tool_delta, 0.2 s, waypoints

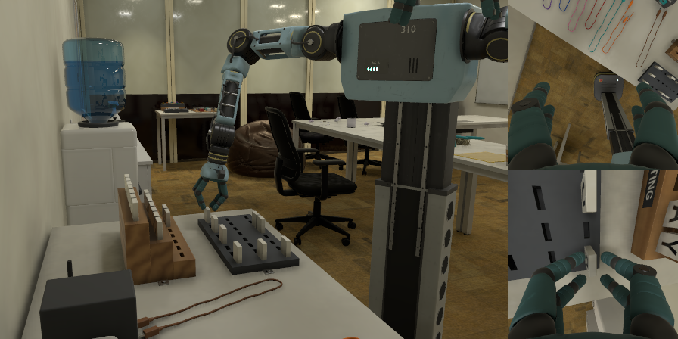R -142 392 1348, -21 98 -7, -92 -22 -31, 20, tips 19 -18 131, 19 18 131, -19 18 131, -19 -18 131. L 279 -93 699, 0 100 0, -77 0 64, 112, tips 19 66 131, 19 -66 131, -19 -66 131, -19 66 131. Base. Camera 468, 0 20 98, 100 -1 0

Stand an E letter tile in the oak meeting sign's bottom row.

R500498512500500500490t500505500i500495500m500495500r500506500 L500500500500500500500 B500500500
